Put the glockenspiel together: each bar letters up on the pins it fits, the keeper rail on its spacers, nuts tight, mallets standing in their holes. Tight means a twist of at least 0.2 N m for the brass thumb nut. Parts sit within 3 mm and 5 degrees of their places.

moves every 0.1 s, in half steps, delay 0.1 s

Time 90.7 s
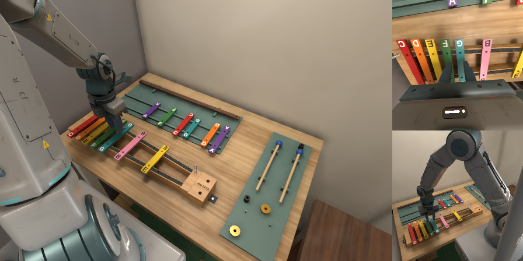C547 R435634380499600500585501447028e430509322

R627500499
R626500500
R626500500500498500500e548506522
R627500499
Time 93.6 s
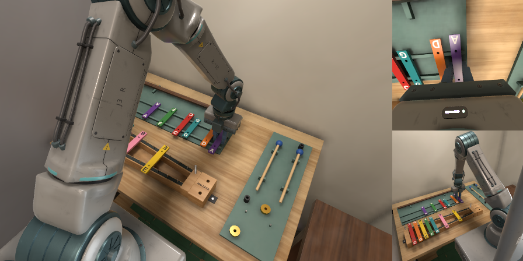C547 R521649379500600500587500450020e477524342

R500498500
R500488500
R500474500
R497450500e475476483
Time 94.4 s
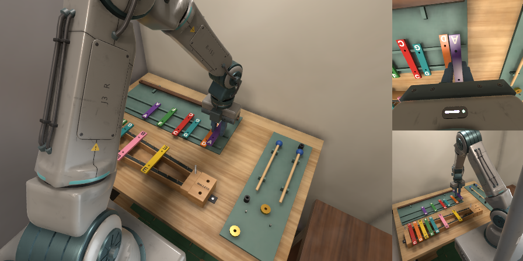C547 R517636379500600500587500450020e470517336

R386492489
R385500488
R385500488499502501500
R383500489
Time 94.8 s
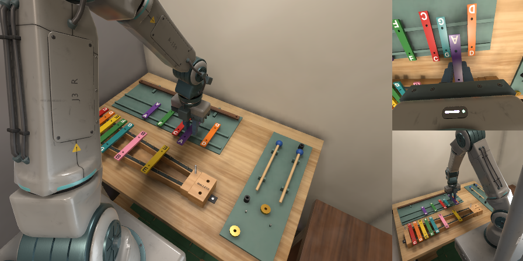C547 R493634376500600500586500449020e458510329

R383498489500502500500
R385500488
R386500489500502500500
R389500489
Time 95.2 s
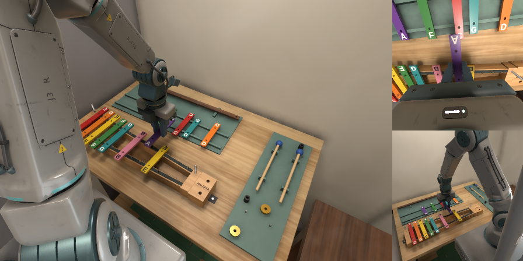C547 R468634374501600500585500448020e446507323

R395500489
R410502492e457500485
R430508494
R457514497
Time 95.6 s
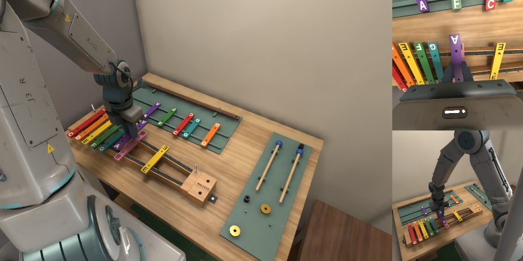C547 R445634372501600500585500447020e437506319

R483516498
R496514499
R500508500
R500504500
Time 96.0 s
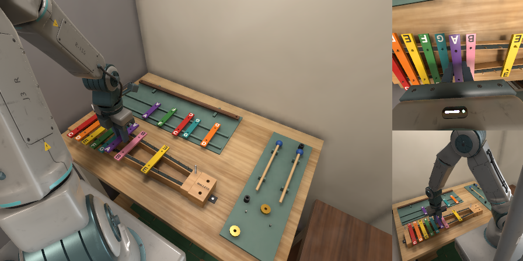C547 R440637371500600500585500447020e433507320

R500502500
hold
hold
R501500499
R501504499500502500500
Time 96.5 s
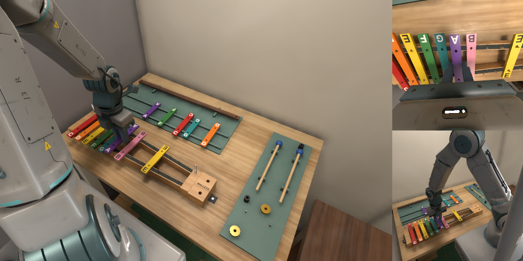C547 R439638371500600500585500447020e433508321

R500506500
R500508500
R500510500
R501510499
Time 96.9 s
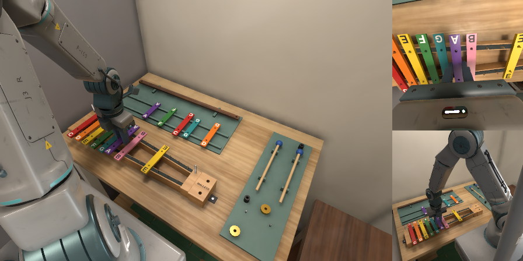C547 R440640371500600500584500446020e433508322

R500510500
R500512500
R500510500
hold
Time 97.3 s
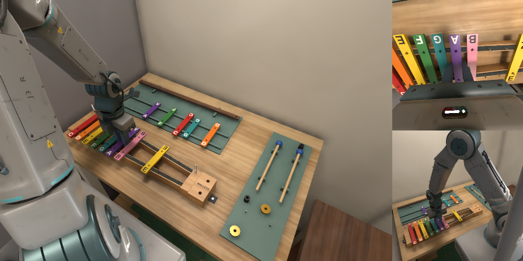C547 R440642371500600500584500446020e433509324

R500500500
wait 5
R500500500500500500510
R500500500501500501504
hold
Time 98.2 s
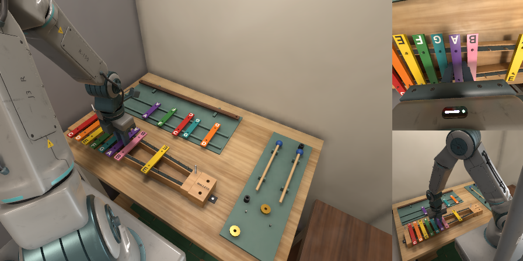C547 R440642371500600500584500446020e433510324

hold
R500494500
R501482501
R512470505
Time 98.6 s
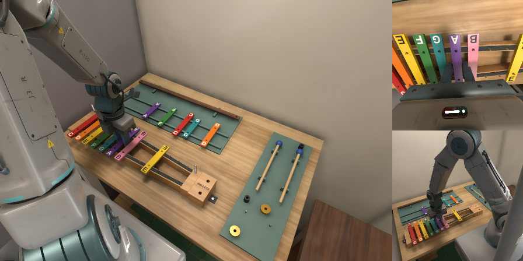C547 R440642371499600500584501446024e433509323

R535462518
R563464535500500500504
R589480550499498499500
R606496558499496499500
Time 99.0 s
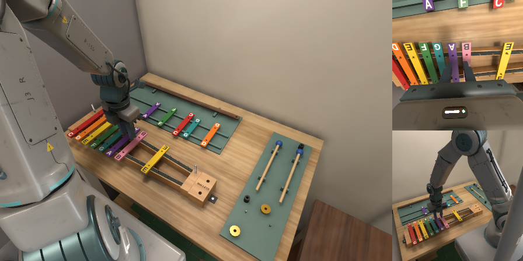C547 R447634375499600501584501446028e437507321

R612502561500496500500
R612502561
R608500559500498500500
R598506556500496500500
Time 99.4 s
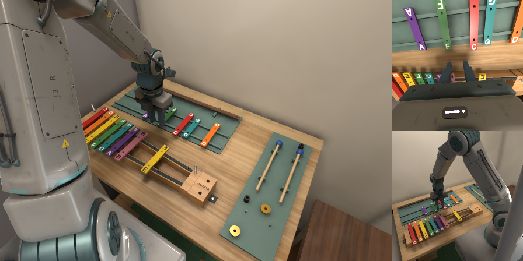C547 R470634388500600500586500448028e447512331

R580518545e534536546
R557526530
R526530516
R507524504
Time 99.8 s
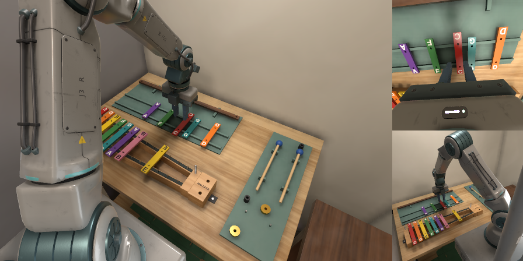C547 R487637398500600500587500450028e455520341

R500514500
hold
hold
hold
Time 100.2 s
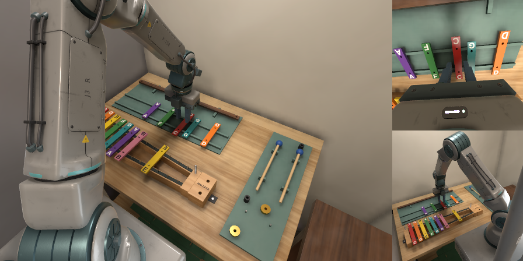C547 R488641398500600500587500450028e456522344

R500512500
R500524500
R500536500
R499538499
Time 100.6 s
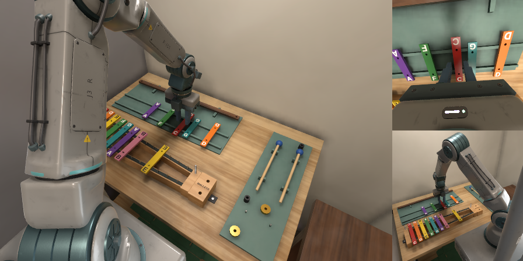C547 R488644398500600500587500450028e456523345

R500526497
R500510500500500500485
R500502500
hold
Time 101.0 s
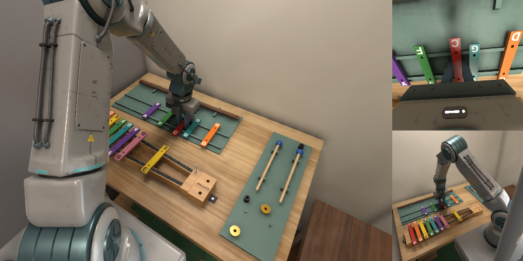C547 R488649398500600500587500450020e457525347

hold
R500498500
R500488500
R500470500
R496444496
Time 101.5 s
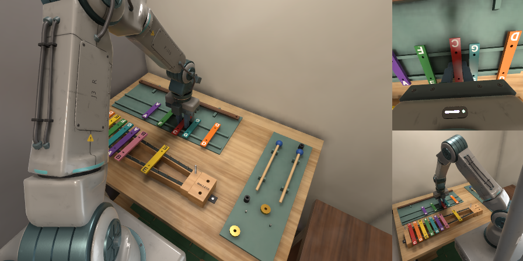C547 R488647398500600500587500450020e457525347

R488428486
R461440457500502500500
R432466429
R417486412499502499500
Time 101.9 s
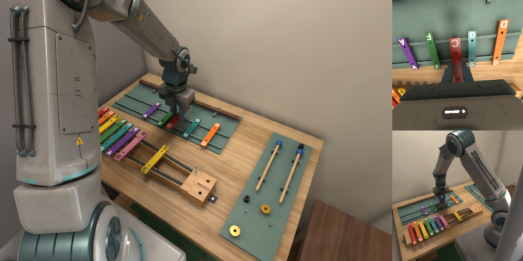C547 R482635392500600500586500449020e454516338

R414496410499504499500
R416500411e463464437
R420500415499502501500e468470439
R431502427
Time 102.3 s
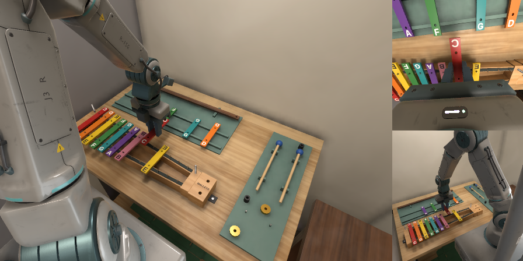C547 R464634373501600500585500448020e446507323

R446506443500502500500
R467514465
R485518484
R496514496
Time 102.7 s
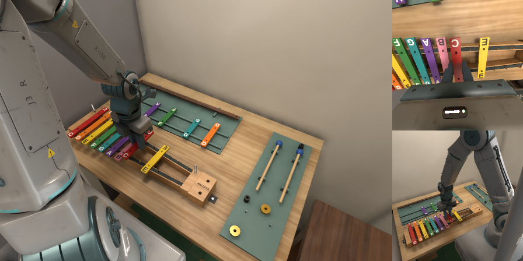C547 R454636362500600500585500447020e442504315

R499508499
R499504499
R500504500
hold
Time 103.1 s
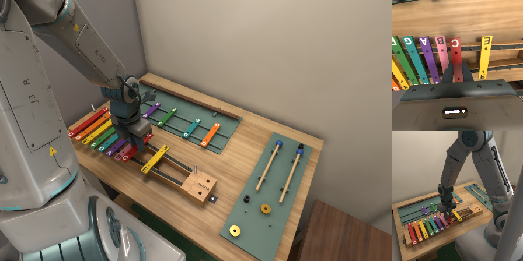C547 R454638362500600500585500447020e442504317

hold
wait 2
R501502499499500501500
R501506499
R500510500
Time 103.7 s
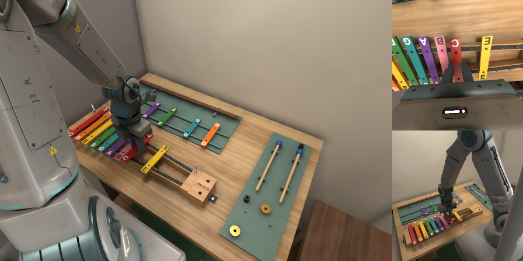C547 R454639362500600500584500446020e442505318

R499510499
R499510499
R501510499
R501512499
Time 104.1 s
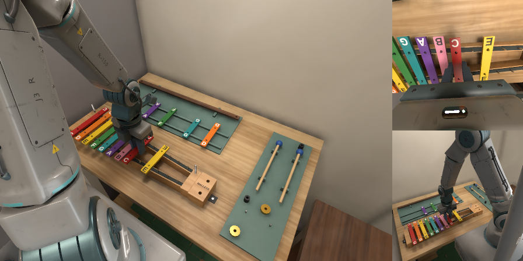C547 R454641362500600500585500447020e442506320

R500508500
hold
hold
hold
R500500500500500500510
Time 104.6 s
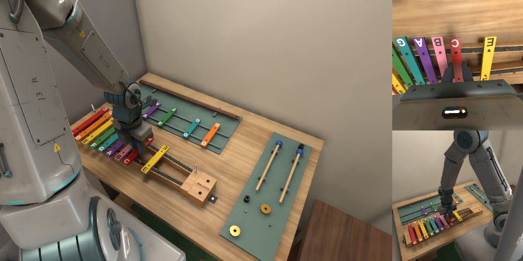C547 R454642362500600500585500447020e442507321

R500500500500500500504
hold
hold
R500496500
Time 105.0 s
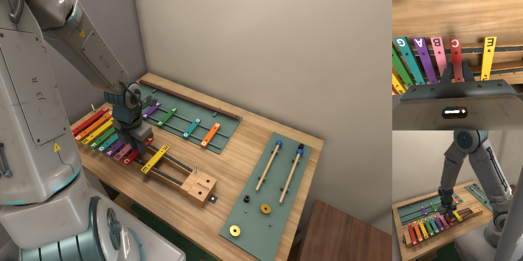C547 R454642362500600500585500447024e442507321

R500484500
R510470504
R532460510
R558462522500498500505
